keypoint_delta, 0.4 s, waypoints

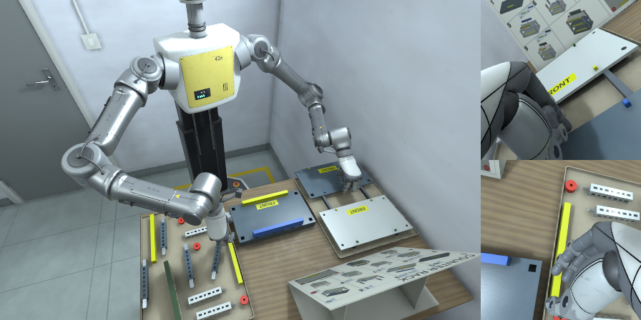R -55 771 442, 21 83 51, -4 53 -85, 28, tips 15 29 135, 26 73 135, 7 73 136, -11 44 71. L 417 839 644, 5 98 -20, -27 21 94, 0, tips 22 -47 87, 19 -50 134, 7 -47 80, -11 -44 71. Base. Camera 871, -2 71 71, 100 2 0

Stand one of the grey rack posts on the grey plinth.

R432500470525514470488505486t500500500i500500500r500500500 L500500500500500500500500500t500500500i499499501m500501501r500500500 B500500500
